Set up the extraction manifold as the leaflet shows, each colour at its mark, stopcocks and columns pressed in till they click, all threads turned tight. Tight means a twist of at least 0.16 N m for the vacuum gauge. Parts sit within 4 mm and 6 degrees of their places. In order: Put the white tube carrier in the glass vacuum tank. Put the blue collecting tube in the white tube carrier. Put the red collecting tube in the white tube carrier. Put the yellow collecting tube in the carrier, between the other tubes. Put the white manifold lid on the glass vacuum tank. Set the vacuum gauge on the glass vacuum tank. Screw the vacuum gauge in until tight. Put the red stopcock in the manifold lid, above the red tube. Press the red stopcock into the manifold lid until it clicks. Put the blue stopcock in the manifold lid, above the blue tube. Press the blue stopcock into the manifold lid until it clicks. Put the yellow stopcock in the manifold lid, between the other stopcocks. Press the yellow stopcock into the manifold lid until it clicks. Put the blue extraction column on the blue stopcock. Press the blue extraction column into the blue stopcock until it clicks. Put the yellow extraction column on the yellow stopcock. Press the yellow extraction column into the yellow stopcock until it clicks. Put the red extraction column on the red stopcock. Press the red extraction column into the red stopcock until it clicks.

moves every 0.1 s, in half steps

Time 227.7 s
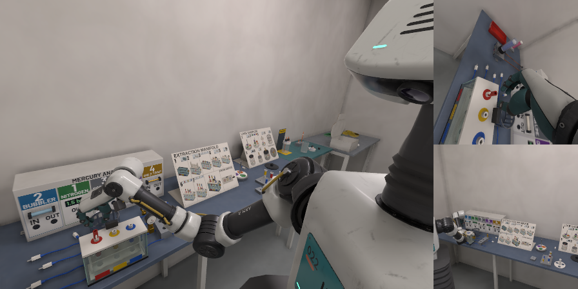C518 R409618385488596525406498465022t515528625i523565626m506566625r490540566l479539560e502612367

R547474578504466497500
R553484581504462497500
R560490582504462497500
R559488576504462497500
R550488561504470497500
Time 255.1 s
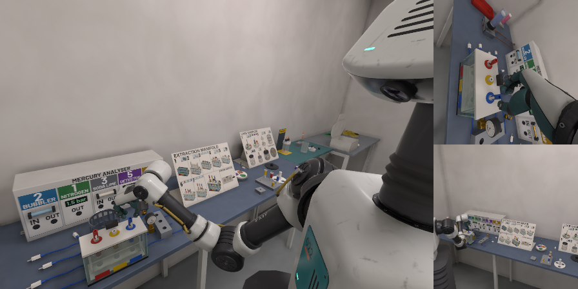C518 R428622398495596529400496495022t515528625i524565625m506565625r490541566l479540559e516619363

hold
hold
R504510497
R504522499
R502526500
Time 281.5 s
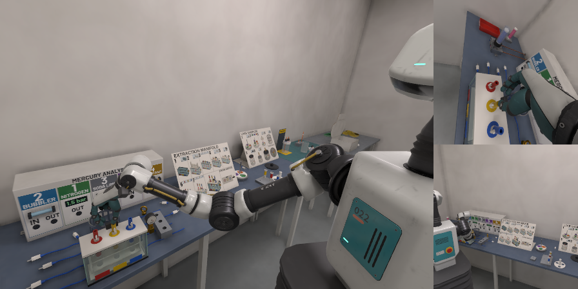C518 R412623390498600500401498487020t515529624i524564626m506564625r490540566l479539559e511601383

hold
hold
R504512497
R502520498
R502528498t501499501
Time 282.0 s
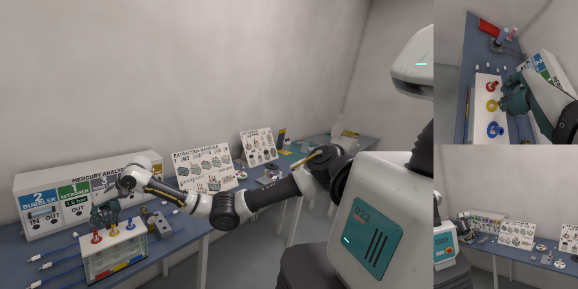C518 R412624390497600501401497487019t514530624i524564626m506564625r490540566l479539559e511601383

R502536498
R504544497t503498501
R502552498
hold
R499552496t504495502
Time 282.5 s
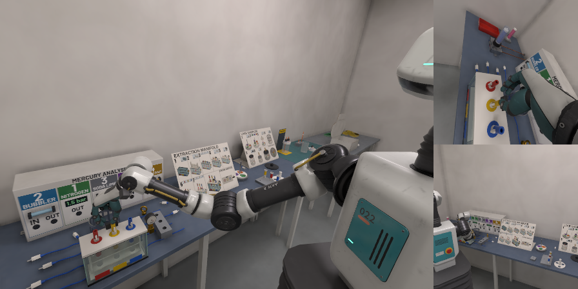C518 R412624390496600501401497487017t514533623i524564626m506564625r490540566l479539559e511601383

Rt504494503
Rt504494503
Rt504493503
Rt505493503
Rt505493503
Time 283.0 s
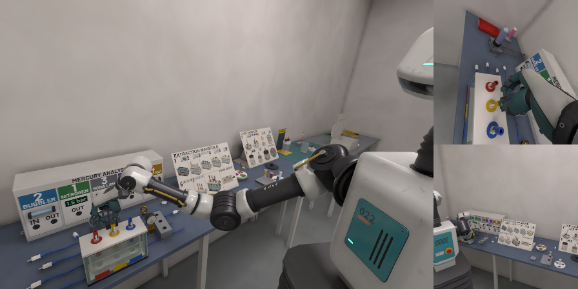C518 R412624390497600501401497487018t514531624i524564626m506564625r490540566l479539559e511600382

Rt505493503
Rt506493503
Rt506493502
hold
Rt507493502
R505554495t507493502
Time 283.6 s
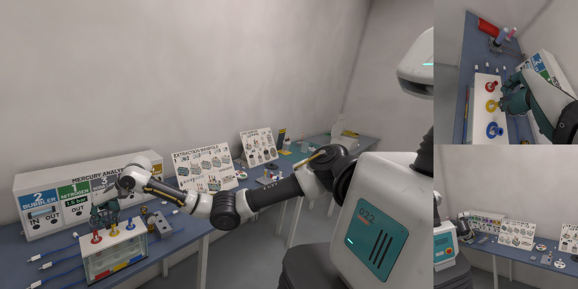C518 R412624390497600502401497487020t514530625i524564626m506564625r490540566l479539559e510600382

R507554493
hold
Rt508493501
hold
Rt508492502
R503550495t508492502
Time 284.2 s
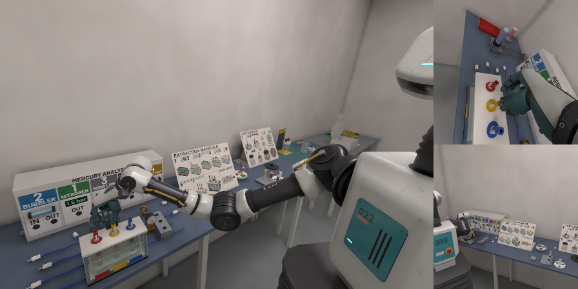C518 R412624390497600502401497487019t514530624i524564626m506564625r490540566l479539559e511601382

R503532495t509492502
R505512495t509490502i500501499m501501500
R507498495502502500500
R511486494511506502500i500501500
R520484489521512503500t503491502
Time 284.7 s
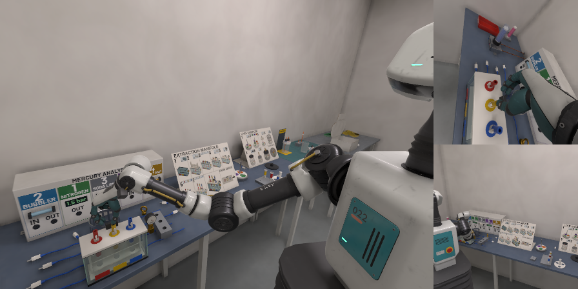C518 R412623391498600504401499489025t521525625i524565625m507565625r490540566l479539559e511602382

R528484485531516503500t499496501
R526492488535518505500t494505499
R521500493533516503500t494507498
R512502496520510501500t496506499
hold
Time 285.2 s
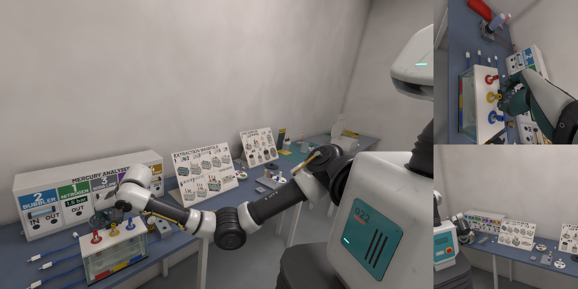C518 R417622389498596529400498501024t516527625i524565625m507565625r490540566l479539559e515608371

R502498500502502500500
R504496499
hold
hold
hold
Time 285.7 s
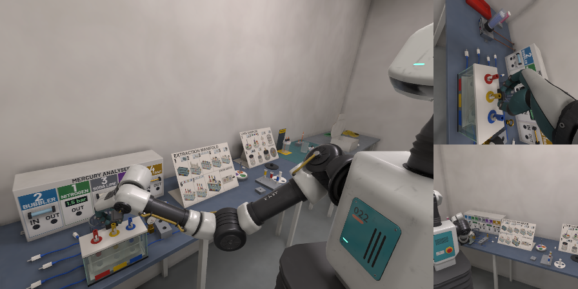C518 R418622390499595530400498502022t516528625i524565625m507565625r490540566l479539559e515608370

hold
hold
hold
R502510498500498500500
R500522498
R502526498
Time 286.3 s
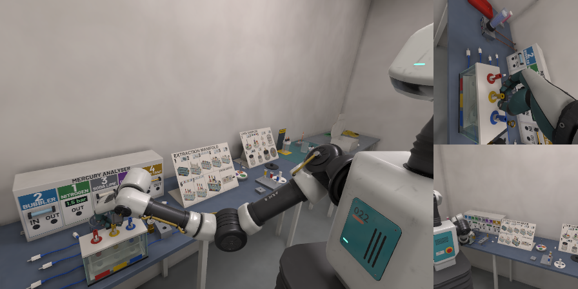C518 R417626390498595530400498501022t516528625i524565625m507565625r490540566l479539559e515608370

R502520498t499506500i500495500m500495500
R502512498
R502506498t500506500i500494500m500495500
Rt500506500i500494500m500495500
Rt500506500i500494500m500495500
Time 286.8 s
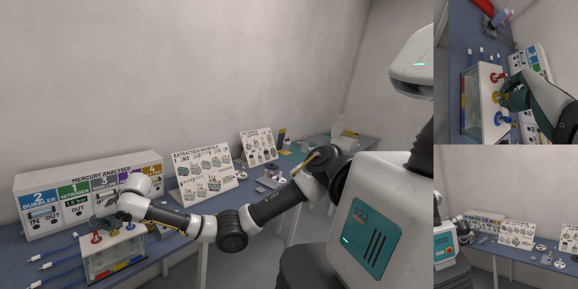C518 R417628389498595530400498501008t515535625i524558626m507559626r490540566l479539559e516609370

Rt500501500i500494500m499500500
Rt501506498i499498499m499498499
Rt501511496i499497498m499495497r500500498l500500498
Rr500500497
R504492499t501509497r500500497l501500497
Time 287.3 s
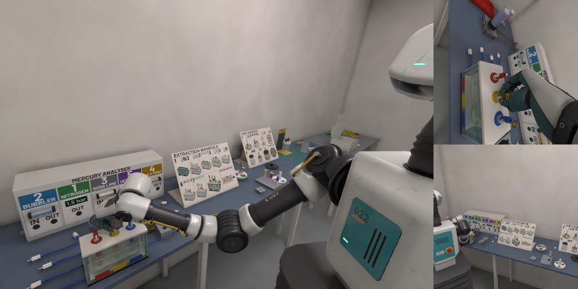C518 R417629389498595530400498501006t515537625i524557626m506559625r490540564l479540558e516609370

R502488500r500500497
R502488498i499496498r500500497l501501498
Rt501509497i499495498r500500497l500500498
Rt501510497m500494498r500500497l500500498
Rt501511496i499495498m500493497r500501497l500500498
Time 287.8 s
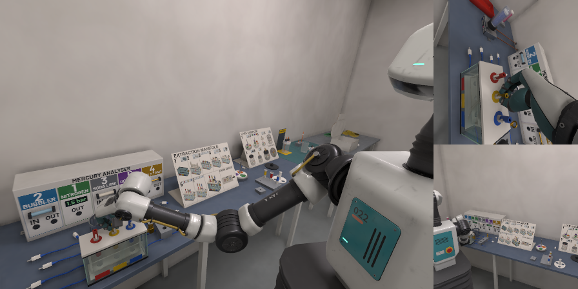C518 R417628389499595530400498501005t515538624i524556625m506559626r490540559l479540554e516609370

Rl500501498
Rr500501498l500501498
Rr500501498
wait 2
R504496497r499502499l500501499
R502498498t501508498i499496499m500494498r500501500
Rt500503499i500499499m500498499l501500500
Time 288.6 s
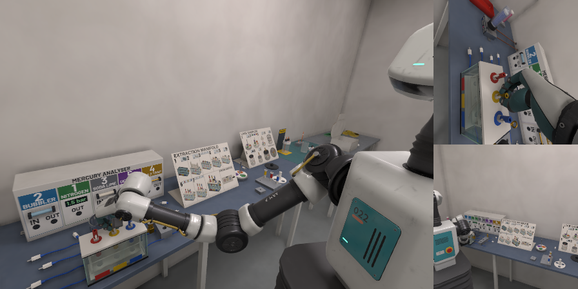C518 R417628389498595530400498501005t515537624i524556625m506559626r490543556l478542551e516609370

Rt500499500i500501500m500501500r500499500l500499501
Rt500497500i500503500m500503500r500499500
Rt500495500i500505500m500505500
R504496499t500493499i500507500m500505499r500500503l500500502
Rt501495500m500502499r500499504l501498505
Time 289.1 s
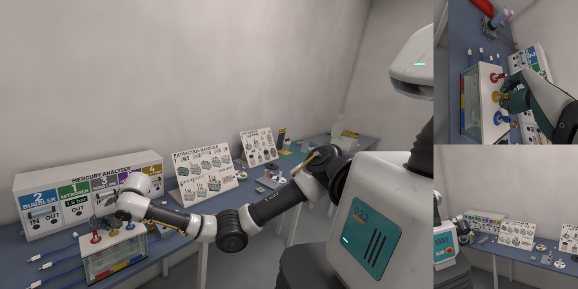C518 R417628389498595530400498501016t514532624i524562625m506564626r490541557l478541552e516609370

Rr500499507
Ri499501500l500500503
Rr500500504l500500503
hold
Rr500500502
Rl501500501
hold
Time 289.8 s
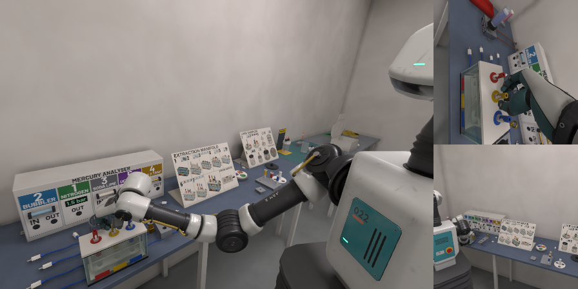C518 R417628389498595530400498501021t515529624i523565625m506565625r490540566l478539559e516609370

R502480498
R502450498
R508432515500504500500t500494500i500506500m500506500
R521436545498514498500
R532460576496522499500t500496500
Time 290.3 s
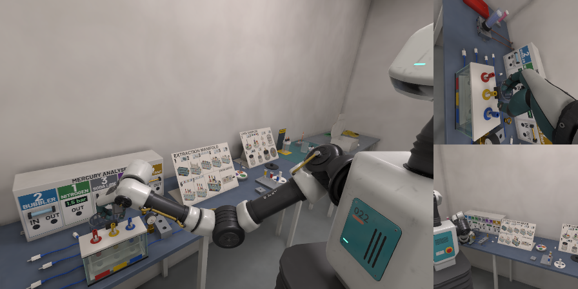C518 R419618393500595530400498506030t515525624i523569625m506569625r490540566l479539559e514606373

R539486593494526499500
R544504600493528497500
R545508602495530497500
R545506602495530497500
R546506598495530497500
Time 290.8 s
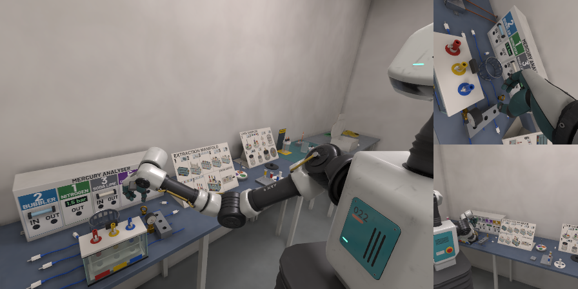C518 R430618419509597523405501530032t515524624i523570625m506571625r490540566l479539559e519606393

R548506600495530497500
R552506599495530497500
R554506599497532496500
R556506598497532496500
R554504595496530499500
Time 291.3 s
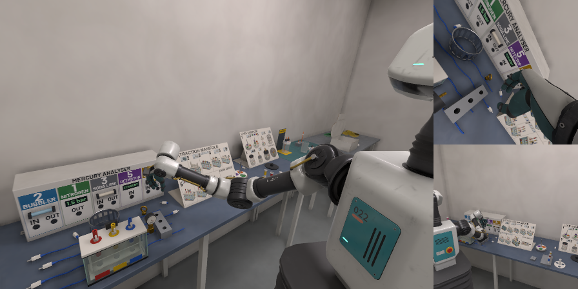C518 R443621445517597516417506555032t515524624i523570625m506571625r490540566l479539559e529601413

R553504591496528499500
R547502576498524498500
R535500555498518498500
R523498533500512498500
R510498511
